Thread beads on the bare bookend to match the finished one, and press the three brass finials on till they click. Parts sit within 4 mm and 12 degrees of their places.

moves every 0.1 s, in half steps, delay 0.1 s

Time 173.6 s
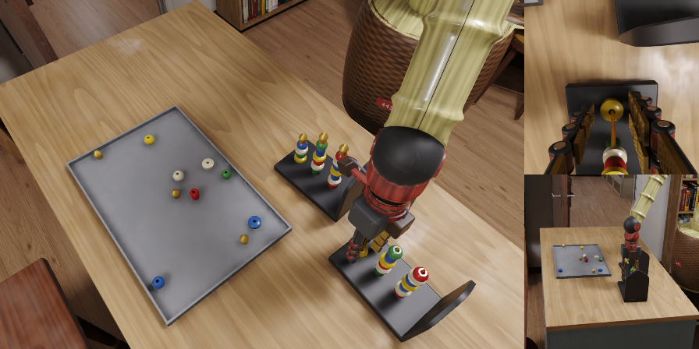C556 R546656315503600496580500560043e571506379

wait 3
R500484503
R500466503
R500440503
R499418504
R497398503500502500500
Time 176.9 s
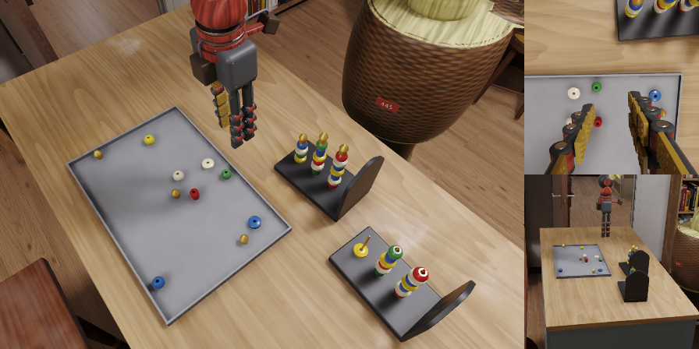C556 R486620357501600500562499422039e552489410

R479580519500536503500
R486580514499530502500
R494570508499520502500
R499558504
R502544501
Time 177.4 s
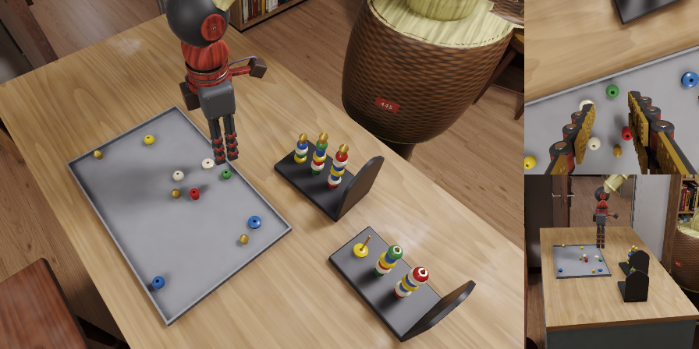C556 R480639361501600500538500407039e542499407

R503534503
R502516501
R503504503500500500500
hold
hold
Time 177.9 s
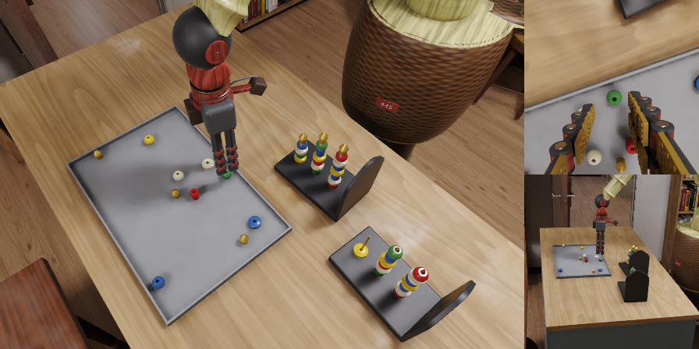C556 R479647362500600500537500407039e539503405

R503496500
hold
hold
R504496498
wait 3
R503504500
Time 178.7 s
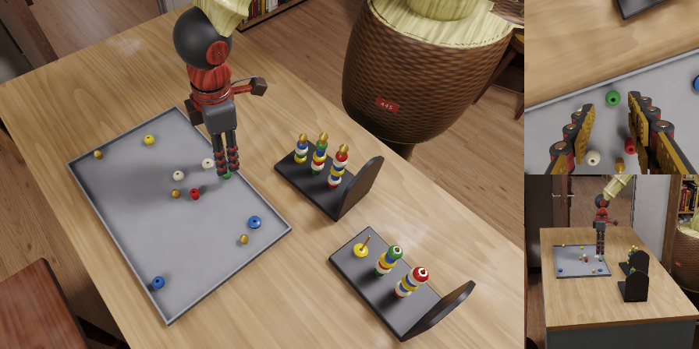C556 R480647361500600500537500407039e540503405

R503514500
R504530498
R504538498
R504542501
R503538503500500500479
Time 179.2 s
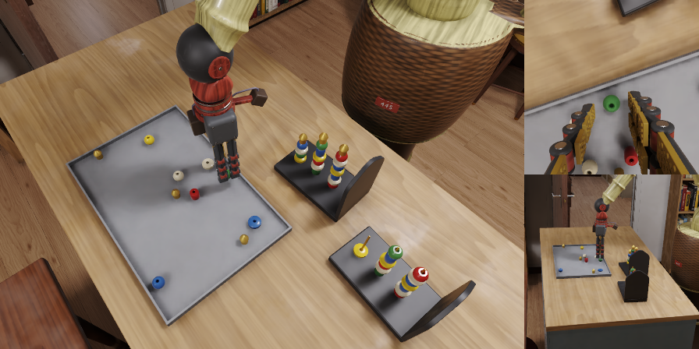C556 R480654361501600500537500407039e538507403

R502526501
R503516500
hold
hold
R502496501
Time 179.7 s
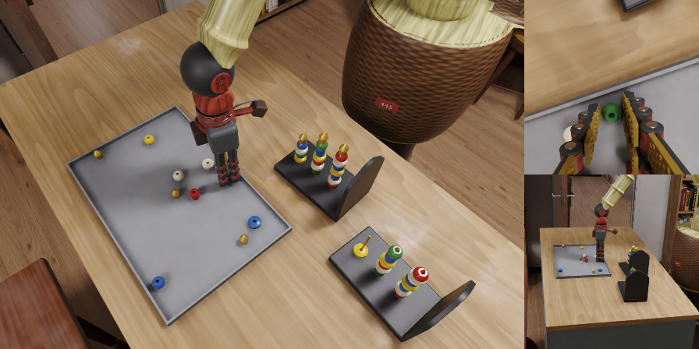C556 R480660361501600500537500407021e535511401

hold
hold
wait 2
R503484500
R503468500
R504444498499496502500
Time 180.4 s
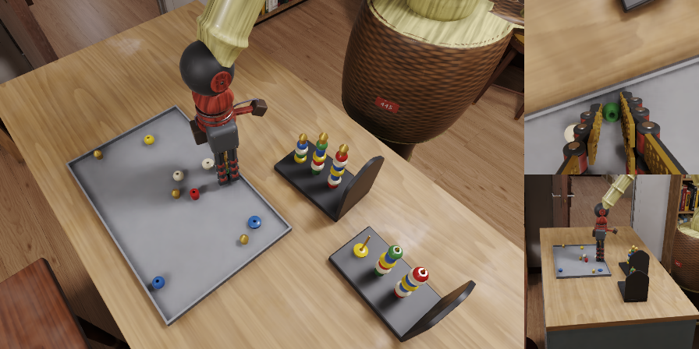C556 R480658360501600500537500407020e535511401

R508428499499490502500
R516420493500478500500
R526426485501466498500
R535436477501462498500
R540446474500460500500
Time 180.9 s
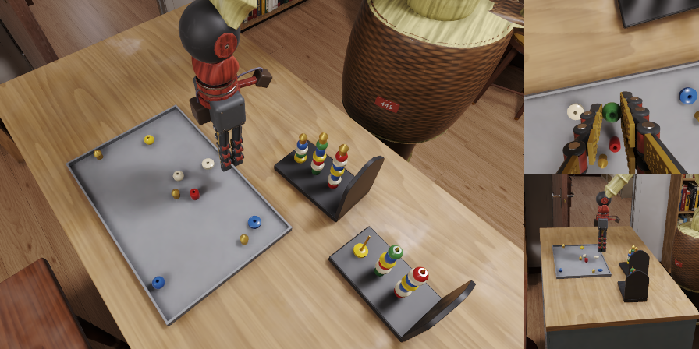C556 R483641358500600500553500415020e543500405

R543452473500460500500
R546460473501462498500
R546466473501462498500
R546470470500462500500
R546472470500460500500
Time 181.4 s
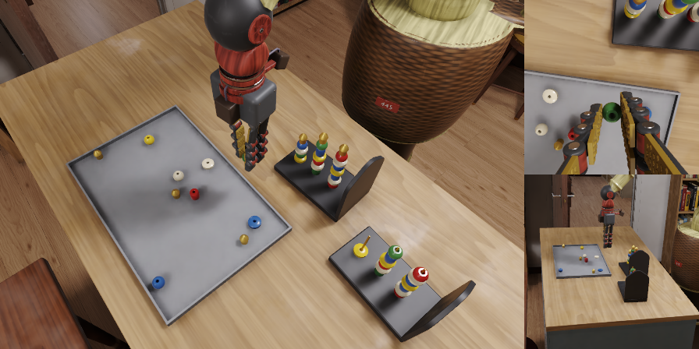C556 R494632351500600500579500438020e552493404

R547476472500462500500
R547478472498462499500
R546480470498462499500
R546484473500460497500
R547484472501460498500
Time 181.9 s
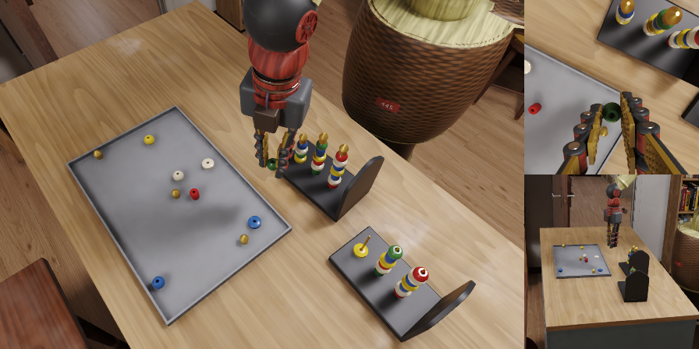C556 R506626343499600500595500468020e559489403

R546484470500462500500
R547484469498462499500
R547484472498462499500
R547484472498462499500
R548484470500462500500
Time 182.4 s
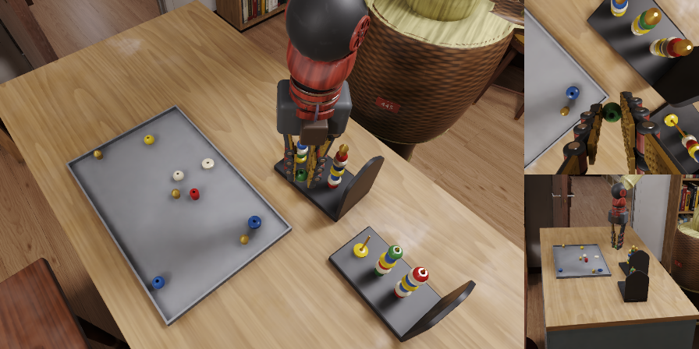C556 R518623335500600500600500502020e565488401

R548486470500460500500
R551486467500460500500
R551486467498462499500
R555488465500462497500
R556492464500462497500
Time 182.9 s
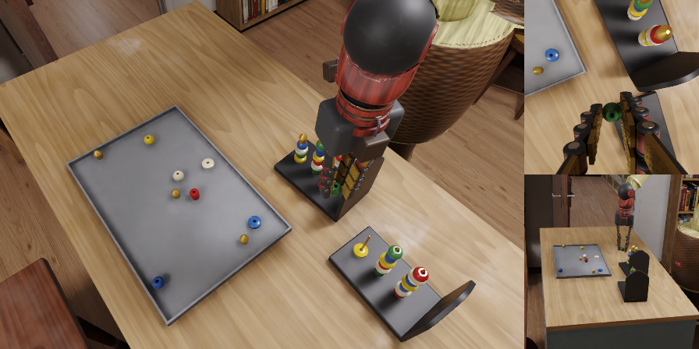C556 R531620326499600500593501536020e572486398

R558500462498464499500
R555508465498468499500
R549522473500478500500
R536532478500488500500
R523532488
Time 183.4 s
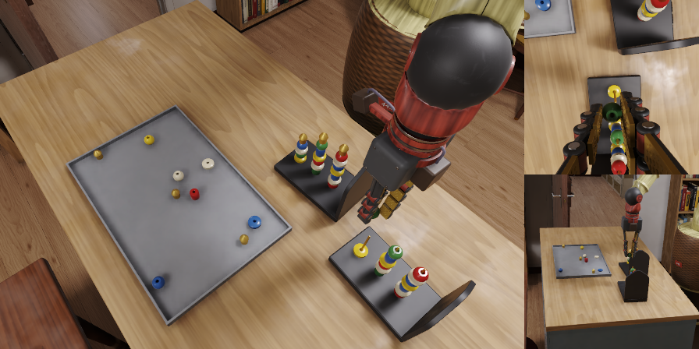C556 R544623317499600501580500559020e577488393

R508522496
R502510504
R499502504
hold
hold
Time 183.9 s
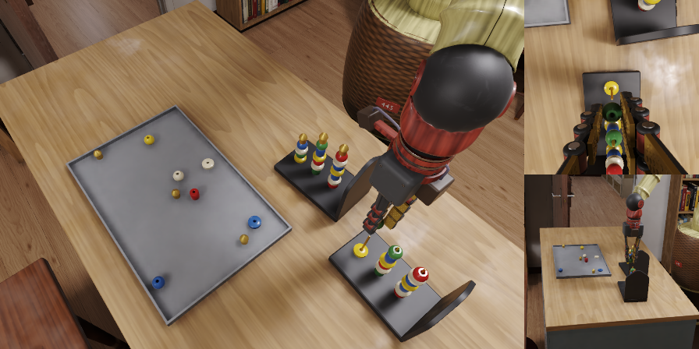C556 R546628316500600500580500560020e578491390

hold
hold
R496496505
hold
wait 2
R502508501
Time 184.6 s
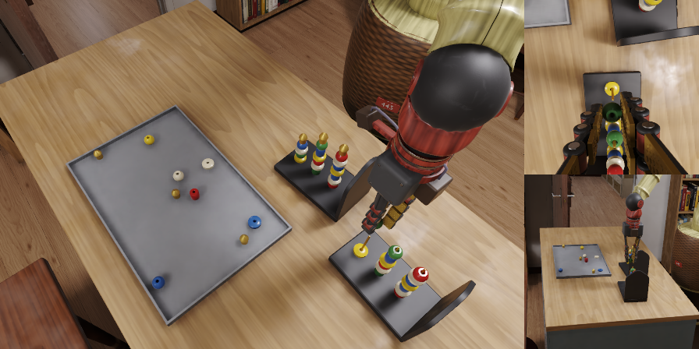C556 R546628316500600500580500560020e577491390

R504522501
R504540501
R502546501
R500540503
R499528504
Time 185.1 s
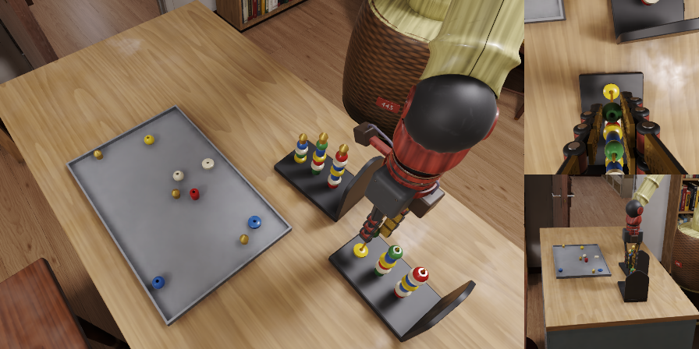C556 R546637315500600501580500560020e576495386

R499528504
R501536506
R500548503
R499556502498500499518
R500550503
